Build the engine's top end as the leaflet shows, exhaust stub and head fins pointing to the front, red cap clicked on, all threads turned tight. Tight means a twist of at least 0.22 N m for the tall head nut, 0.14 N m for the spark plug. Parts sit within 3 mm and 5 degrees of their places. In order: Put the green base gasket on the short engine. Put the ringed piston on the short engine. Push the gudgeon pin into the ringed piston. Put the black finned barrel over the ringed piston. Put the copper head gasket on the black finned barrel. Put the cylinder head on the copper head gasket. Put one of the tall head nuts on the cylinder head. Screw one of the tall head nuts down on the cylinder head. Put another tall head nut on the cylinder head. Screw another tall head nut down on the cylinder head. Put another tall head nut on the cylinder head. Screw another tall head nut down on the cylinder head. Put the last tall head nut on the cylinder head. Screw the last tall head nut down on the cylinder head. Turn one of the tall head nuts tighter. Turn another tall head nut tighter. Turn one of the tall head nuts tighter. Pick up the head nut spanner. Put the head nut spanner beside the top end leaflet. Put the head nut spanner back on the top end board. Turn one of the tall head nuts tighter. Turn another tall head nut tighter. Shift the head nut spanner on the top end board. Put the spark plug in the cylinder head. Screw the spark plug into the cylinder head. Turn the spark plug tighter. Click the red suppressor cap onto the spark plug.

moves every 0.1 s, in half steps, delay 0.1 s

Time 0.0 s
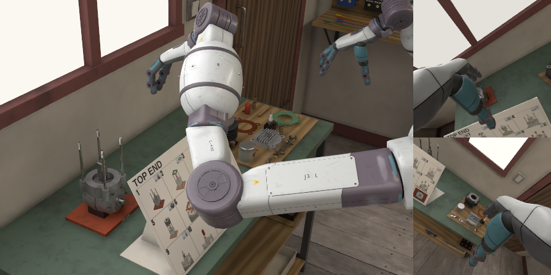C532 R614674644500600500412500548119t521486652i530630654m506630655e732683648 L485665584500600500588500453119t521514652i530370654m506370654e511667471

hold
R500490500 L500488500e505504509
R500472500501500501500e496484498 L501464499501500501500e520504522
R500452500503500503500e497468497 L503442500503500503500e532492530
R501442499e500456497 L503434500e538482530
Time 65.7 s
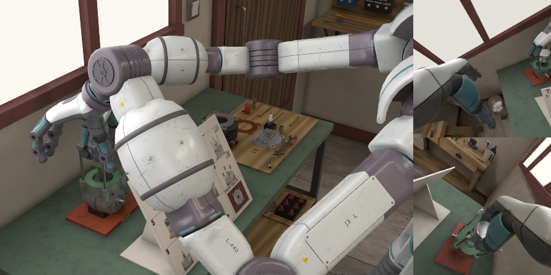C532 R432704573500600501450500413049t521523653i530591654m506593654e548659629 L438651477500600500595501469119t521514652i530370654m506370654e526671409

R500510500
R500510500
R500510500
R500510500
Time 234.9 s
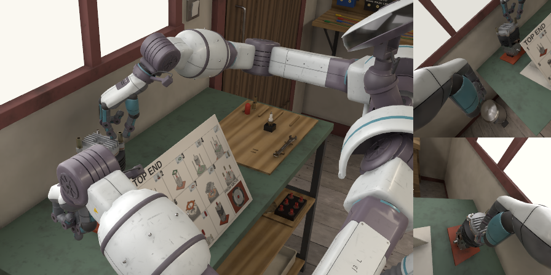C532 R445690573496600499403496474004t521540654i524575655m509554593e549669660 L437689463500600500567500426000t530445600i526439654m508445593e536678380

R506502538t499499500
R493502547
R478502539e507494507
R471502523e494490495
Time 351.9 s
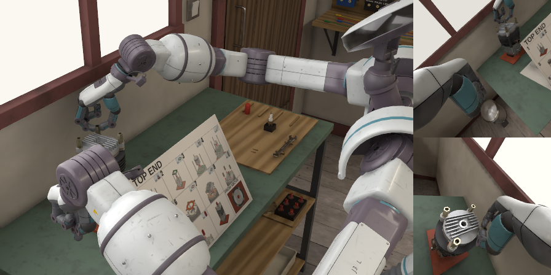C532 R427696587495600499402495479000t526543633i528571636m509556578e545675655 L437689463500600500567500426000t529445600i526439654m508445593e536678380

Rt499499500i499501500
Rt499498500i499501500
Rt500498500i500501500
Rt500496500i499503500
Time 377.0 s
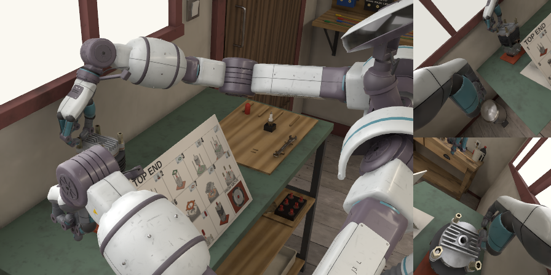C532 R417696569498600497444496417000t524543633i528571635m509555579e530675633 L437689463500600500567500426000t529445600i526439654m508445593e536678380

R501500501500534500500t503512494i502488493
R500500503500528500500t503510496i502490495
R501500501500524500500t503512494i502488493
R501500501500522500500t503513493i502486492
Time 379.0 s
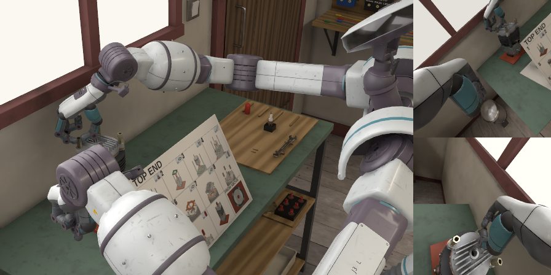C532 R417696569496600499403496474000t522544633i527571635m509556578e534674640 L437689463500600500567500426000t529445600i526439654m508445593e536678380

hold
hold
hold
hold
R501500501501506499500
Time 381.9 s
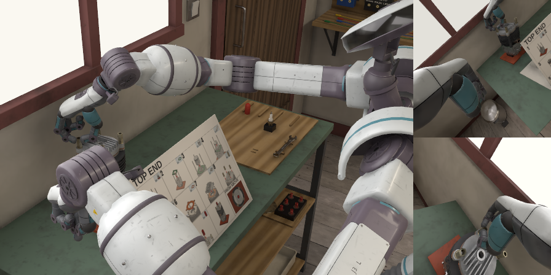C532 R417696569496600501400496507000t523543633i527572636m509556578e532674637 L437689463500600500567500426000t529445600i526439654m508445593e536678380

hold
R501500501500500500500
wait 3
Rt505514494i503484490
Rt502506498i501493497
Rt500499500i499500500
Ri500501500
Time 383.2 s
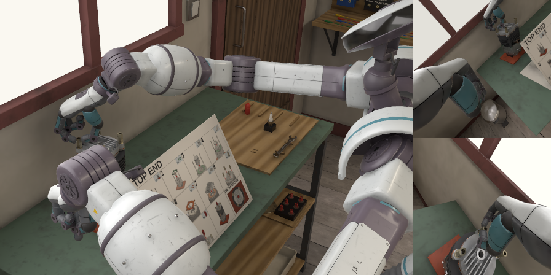C532 R417696569496600501400496507003t524542633i527573636m509556578e532674637 L437689463499600500567500426000t529445600i526439654m508445593e536678380

Rt500494500i499507499m500498508
Rt500498500i499504499m500498509
Ri499500500m500499509
Ri500499500m500500507
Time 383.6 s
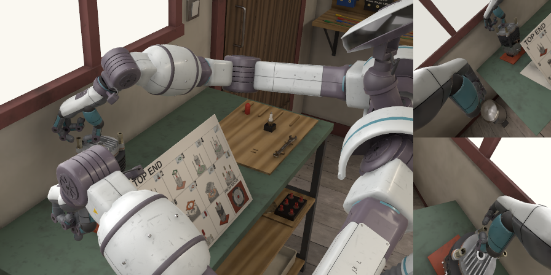C532 R417696569496600501400496507010t523536633i526580635m509554586e532674637 L437689463499600500567500426000t529445600i526439654m508445593e536678380

Ri500499500
hold
Rm499500501
R499498499
R501480499
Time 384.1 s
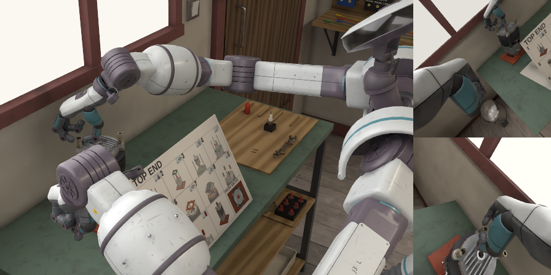C532 R417696569496600501400496507009t523537633i526579635m509554592e532674637 L437689463499600500567500426000t529445600i526439654m508445593e536678380

R504458498501498499500
R522448487501488499500
R544454475499476499500
R556458470497470500500
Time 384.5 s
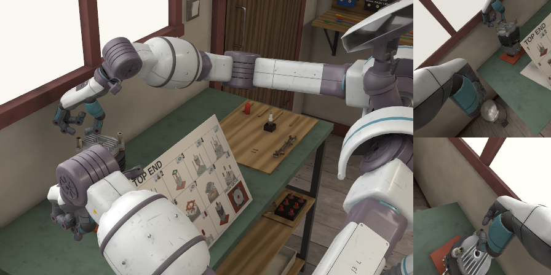C532 R420688567497600501400497501009t524537633i526579635m508554592e532671637 L437689463500600500567500426000t529445600i526439654m508445593e536678380

R558460471499468499500e514490526
R554478470499470499500e513494522
R545498473499474499500
R529522483499482499500
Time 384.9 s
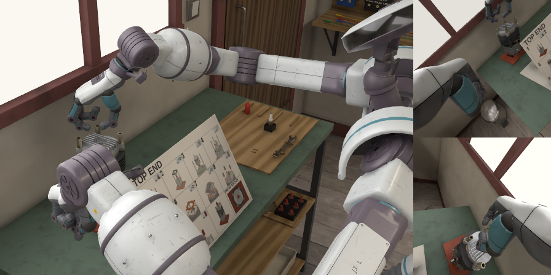C532 R431682562496600500402496482009t524537633i526579635m508554592e535670642 L437689463499600500567500426000t529445600i526439654m508445593e536678380

R512534492
R501530499
hold
hold
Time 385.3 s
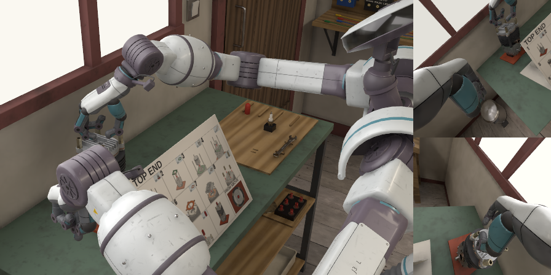C532 R434687560497600499403497474009t524537633i526579635m508554592e536674644 L437689463500600500567500426000t529445600i526439654m508445593e536678380

R500500500
hold
hold
hold
hold
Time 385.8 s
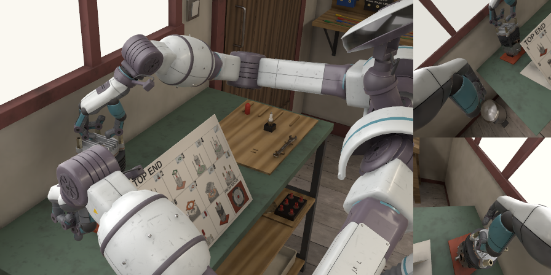C532 R434687560497600499403497474009t524537633i526579635m508554592e536674644 L437689463499600500567500426000t529445600i526439654m508445593e536678380

R500506500500492500500
R501510501500484500500
R500516503500478500500
R501518501500474500500
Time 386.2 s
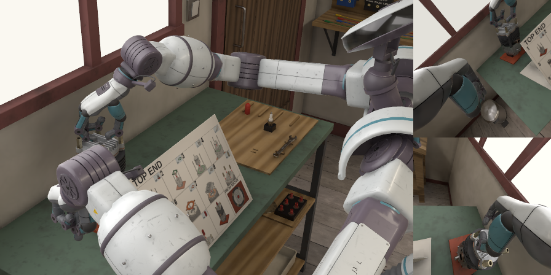C532 R434688560497600499406497467009t524537633i526579635m508554592e537675644 L437689463499600500567500426000t529445600i526439654m508445593e536678380

R500520500500476500500
R500516500499484501500
R500516500499492501500
R500518500
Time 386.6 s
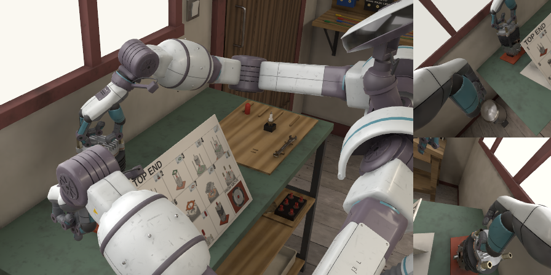C532 R434692560496600499411496454009t524537633i526579635m508554592e538678645 L437689463500600500567500426000t529445600i526439654m508445593e536678380

R500520500
R500520500
hold
hold
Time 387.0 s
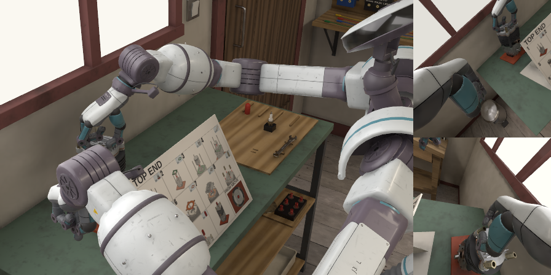C532 R434696560496600498412496453009t524537633i526579635m508554592e539680645 L437689463499600500567500426000t529445600i526439654m508445593e536678380

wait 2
Rt500501500i500498500
Rt501504500i501495500
hold
Ri501495500
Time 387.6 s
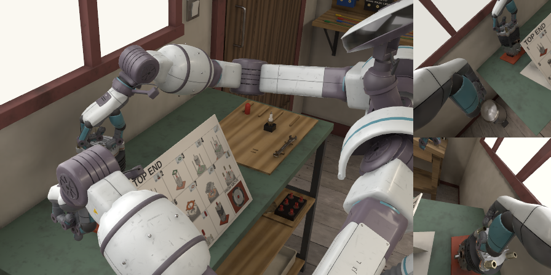C532 R434696560496600498412496454007t524538633i526577635m508554592e539680645 L437689463499600500567500426000t529445600i526439654m508445593e536678380

Rt500503500i500495500
Ri499500500
Rt500503500
Rt500504498i501493497m500500499
Rt502511494i503486493m501500496
Rt502516491i504481489
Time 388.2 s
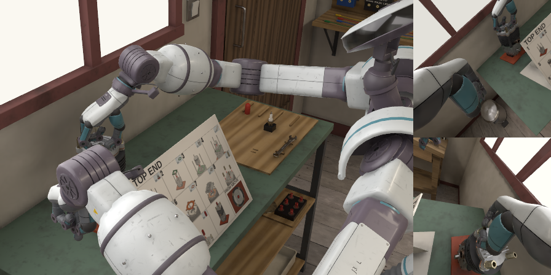C532 R434696560496600498412496454001t524543633i527574636m508554592e539680645 L437689463499600500567500426000t529445600i526439654m508445593e536678380

Rt502515492i503483490m500500496
Rt502517492i503482490m500500496
Rm500500496
R499500501t503518491i496486492m500500496
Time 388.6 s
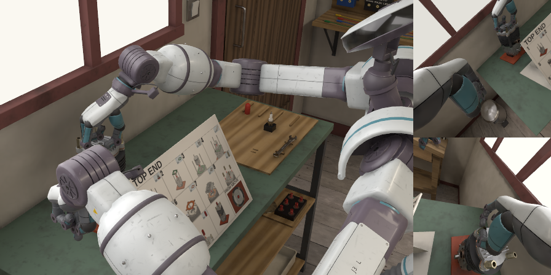C532 R434696560496600498412496454000t524544632i535568634m509554587e539681645 L437689463500600500567500426000t529445600i526439654m508445593e536678380

Rt505518491m500500496
R496500507501502499500
R495502509500516500500t508518490i503484490m500500496
R496502510500530500500e500490503
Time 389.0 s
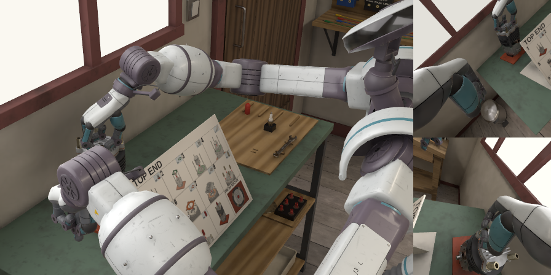C532 R435696558496600499412496453000t522544633i527569636m509554582e539680645 L437689462499600500567500426000t529445600i526439654m508445593e536678380

R499500510500538500500
R499500510500538500500m500502499
R498500509500532500500
R498500509500526500500
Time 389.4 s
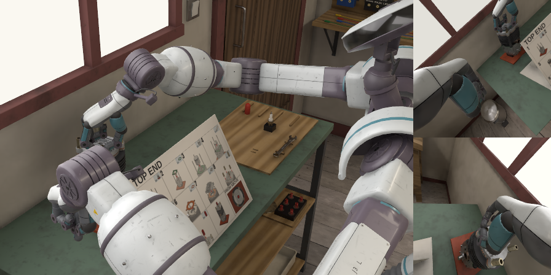C532 R435696558496600499403496475000t525546632i529568635m509554579e538679644 L437689462500600500567500426000t529445600i526439654m508445593e536678380

R498500511500524500500
R498500511500524500500t503517491i502483490
R498500511500524500500
R498500511500522500500
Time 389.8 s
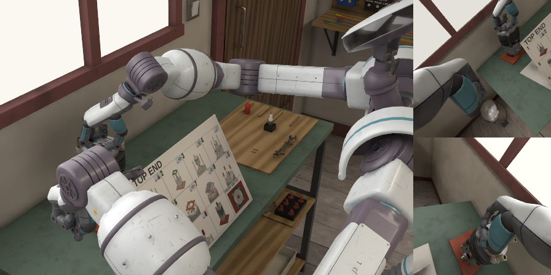C532 R435696558496600500401496491000t524546632i530567635m509556579e537679642 L437689462499600500567500426000t529445600i526439654m508445593e536678380

R499502504500496500500t503516492
Ri503487492
hold
Rt503516492
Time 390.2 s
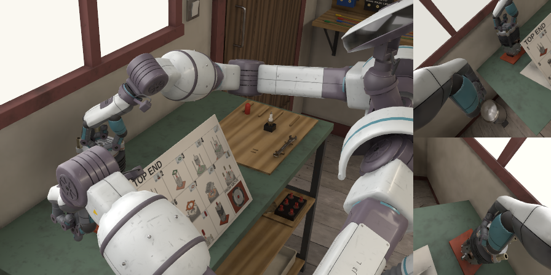C532 R435696558496600501400496495000t524549632i528563633m509556579e536679641 L437689463500600500567500426000t529445600i526439654m508445593e536678380

Rt503517492i503486492
Rt503517491
R499500501500500500500i503485491
R499502501t503518491
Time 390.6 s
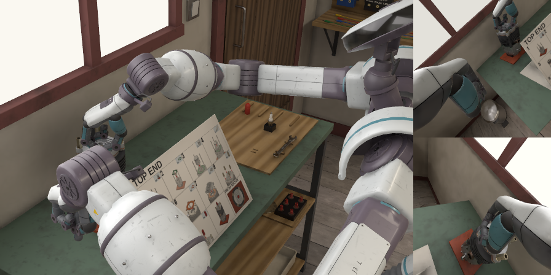C532 R435696558496600501400496495000t523549632i528563634m509556579e536679641 L437689463499600500567500426000t529445600i526439654m508445593e536678380

hold
hold
Ri503484490
R500500500t504518490
Ri503485490
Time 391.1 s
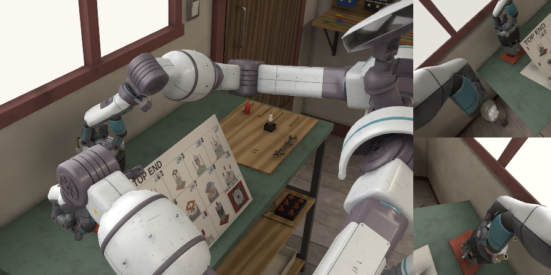C532 R435696557496600501400496495000t523550633i528563634m509556579e536679641 L437689463499600500567500426000t529445600i526439654m508445593e536678380

Rt504517490
Rt504516489i504486489
Rt504515490i504487490
Rt502507493i502496494m500500502
Rt501493499i500510500m500498508
R499500501t500485501i499519502m500499508
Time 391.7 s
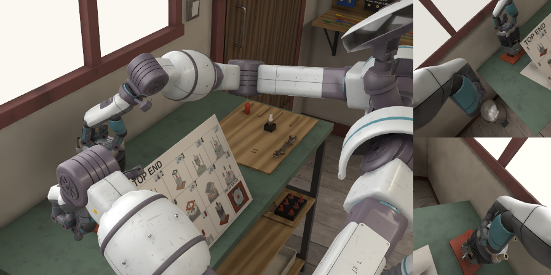C532 R435696557496600501400496495000t523549632i528563633m509556579e536679641 L437689463499600500567500426000t529445600i526439654m508445593e536678380

Rt500484503i499519504m500498510
Rt499490502i498511502m500500507
Rt500497500m500500505
Ri499499500
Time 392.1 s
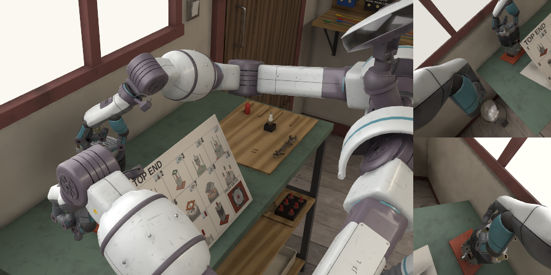C532 R435696558496600501400496495013t523535633i528582636m509554590e536679641 L437689463499600500567500426000t529445600i526439654m508445593e536678380

Rt501501500
Ri500498500
Rt500502501
R500498500 L500498500
R500488506e504514493 L501488499e500498503
R500472506t500501500e505518480 L501470499e499490504
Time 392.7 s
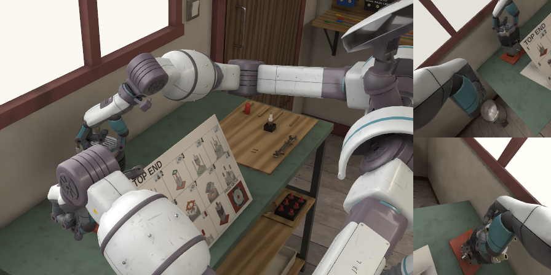C532 R435696558496600501400496495010t524537633i527580636m509554592e536679641 L437689463500600500567500426000t529445600i526439654m508445593e536678380

R500454503499500501500i499499500e506506473 L500452500500500503500e498478509
R500440500e505490470 L500442500e496470510
R500434500501500501500e504478469 L501436499e495466512
R500444500e506474473 L501444499500500500500e498464509
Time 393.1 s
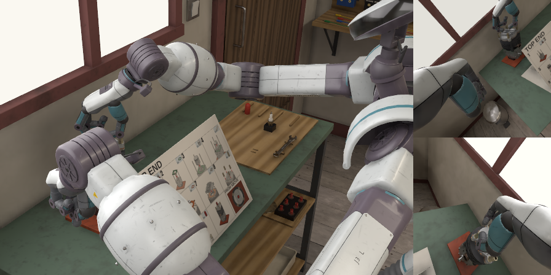C532 R435685558495600500400495494009t524537633i526579636m509554592e537680636 L437678463498600500567501426000t529445600i526439654m508445593e536674382

R500454500e509472478 L500454500e500464508
R500460500e512470481 L500458500500500500500e502464507
R500458500501500501500e515468481 L500458500e505464507
R501460499e514468478 L501460501e505464507
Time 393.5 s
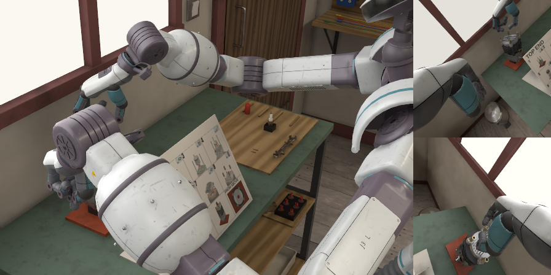C532 R435674558495600500400495494009t524537633i526579636m509554592e538674631 L437668462498600500567502426000t529445600i526439654m508445593e535666383

R501460499e516470474 L500460500e505464510
R500466500e518474471 L500464500e505466512
R499478499499500499500e524478468 L499476501e506470514
R499500499e524492468 L499498501499500499500e508480512
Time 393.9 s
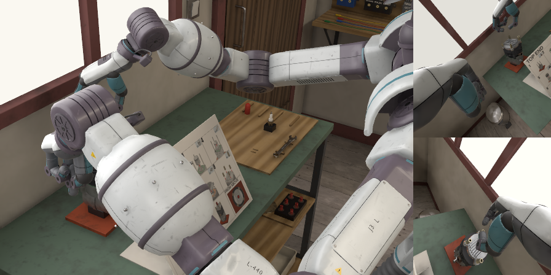C532 R435666558494600501400494494009t524537633i526579636m509554592e542667626 L437659463498600500567502426000t529445600i526439654m508445593e536659385

R499516499500500497500e514510475 L497510500497500497500e505496510
Re505514488 L497512500
hold
L500490500501500501500
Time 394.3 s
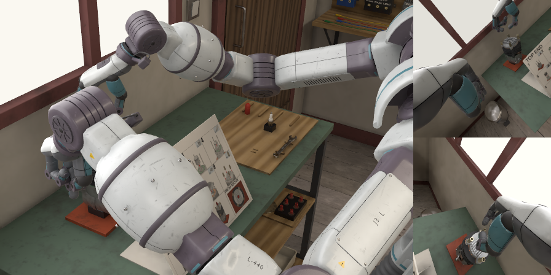C532 R436669558497600500400497494009t524537633i526579636m509554592e545668621 L437662463500600499567499426000t529445600i526439654m508445593e537657388

L503492500
Ri500500501m500500501
Rt501494508i499508510m499500509
R499498501t501482517i498525518m498507532
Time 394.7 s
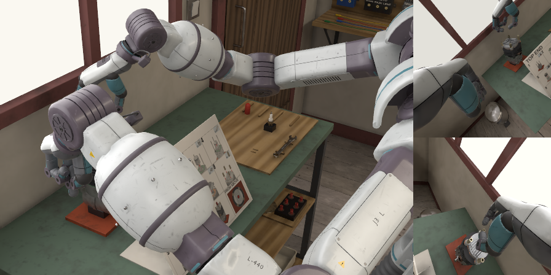C532 R435668558496600500400496494009t524537633i526579636m509554593e545668621 L437661463500600500567500426000t529445600i526439654m508445593e537657387

Rt502464519i501538517m497539555
Rt499460512i504540507m497565550
Rt499467503i506523501m495564530
Rt496482498m502536509
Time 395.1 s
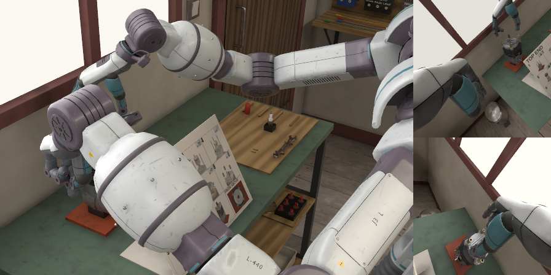C532 R435668558496600500400496494077t525505654i526618655m504586647e545668621 L437661463500600500567500426000t529445600i526439654m508445593e537657387

Ri502504499m502519500
Rt498497499
Rm501507499
hold
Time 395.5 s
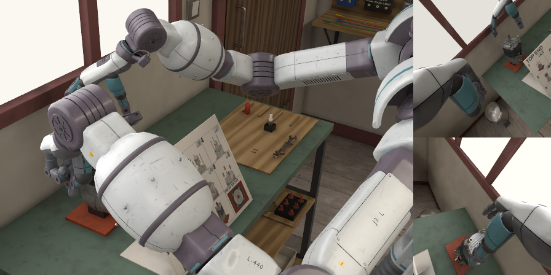C532 R435668558496600500400496494119t521487652i530629654m506628655e545668621 L437661463500600500567500426000t529445600i526439654m508445593e537657387

hold
R516504525500502500500t500503501i500493501m500497500
R532510551500506500500t500506502i500489502m500493500
R547516577499508499500t500509501i500487501m500490500
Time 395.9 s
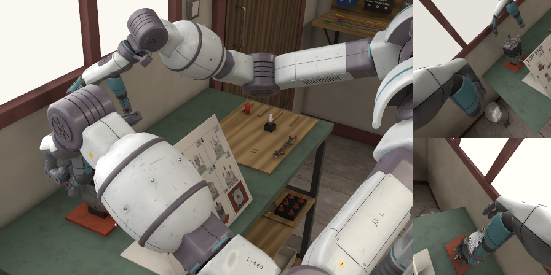C532 R437668561496600500400496495119t521487652i530626654m506629655e546668622 L437661462500600500567500426000t529445600i526439654m508445593e537657387

R554516589499508499500t500511501i500489500m500489500
R558516597500508497500t500511500i500489500m500489500
R559518596500508497500t500510500i500490500m500489500
R558518595500508497500t500510500i500489500m500489500e565518569
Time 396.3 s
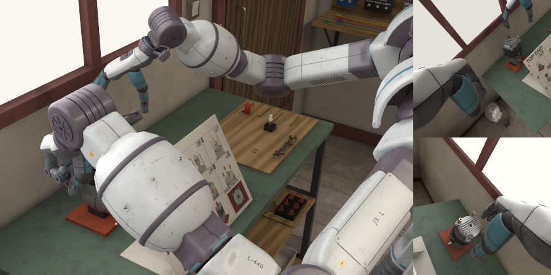C532 R448672580496600500400496501092t522500654i530611655m506615655e557675635 L437661463499600500567500426000t529445600i526439654m508445593e537657387

R558520595500510497500t500511500i500489500m500489500e567514569
R559520596500510497500t500510500i500489500m500489500
R559520596500508497500t500510500i500489500m500489500
R558518595500508497500t500509500i500489500m500489500
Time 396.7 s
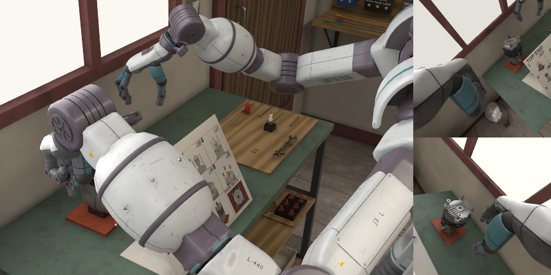C532 R459676597497600500400497507070t522511654i530599655m506604655e571679650 L437661463499600500567500426000t529445600i526439654m508445593e537657387

R558518595500508497500t500510500i500489500m500489500
R558518595500508497500t500509500i500489500m500488500
R558520595500510497500t500510500i500494500m500488500
R560522592500510497500t500510500i500496500m500495500
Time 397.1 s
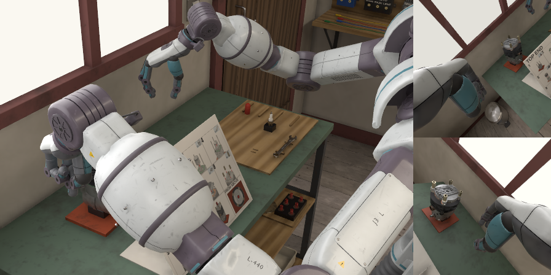C532 R473680619498600500401498514042t522524654i530584655m506588655e587681661 L437661463499600500567500426000t529445600i526439654m508445593e537657387

R564528587500510497500t500510500m499496500e589496548
R569538578500512497500t500506499i500494499m500497499
R573546568501512499500t500501500i500499500m500498500
R578558554500514500500t500501500m500499500
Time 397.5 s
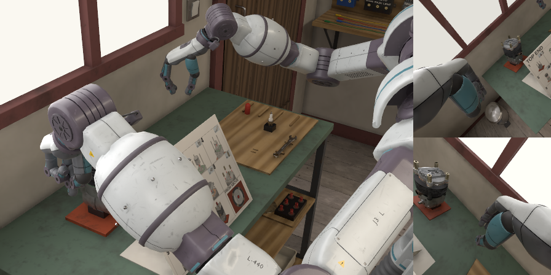C532 R486687637499600500402499522026t522534653i530579654m506582654e606681671 L437660463499600500567500426000t529445600i526439654m508445593e537657387

R580562542500514500500
R583568534500514500500
R583570534500516500500i500501500
R583570534500516500500
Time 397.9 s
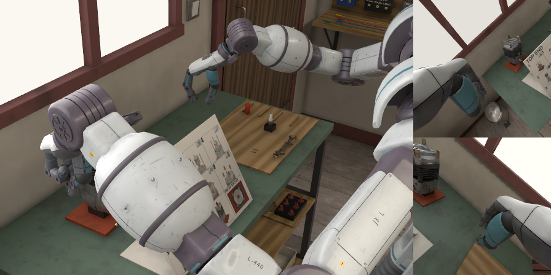C532 R503700646498600500405498531026t522534653i530580655m506581655e628683677 L437661463499600500567500426000t529445600i526439654m508445593e537657387

R583570534500516500500
R582570531501516499500
R582570531501516499500e597464515
R582570531500514500500e596456513
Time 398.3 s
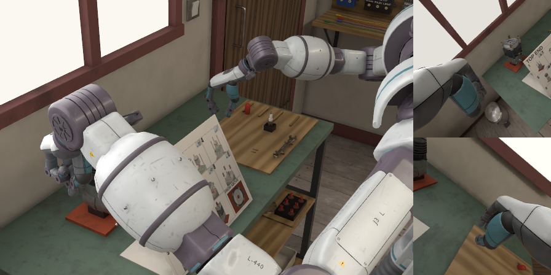C532 R518713652498600501409498541027t522534653i530581655m506581655e651681680 L437661463499600500567500426000t529445600i526439654m508445593e537657387

R585570531500514500500e591452509
R590568519500512500500e585448507
R592562508500512500500e578438508
R594556491e566426511
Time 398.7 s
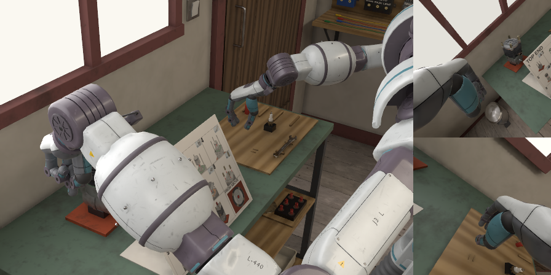C532 R538729658497600501414497551027t522534653i530581655m506581655e670670682 L437661463499600500567500426000t529445600i526439654m508445593e537657387

R595548478501504499500e549408517
R594544467e535406518
R590540463499502499500e522416514
R573530466e511432512
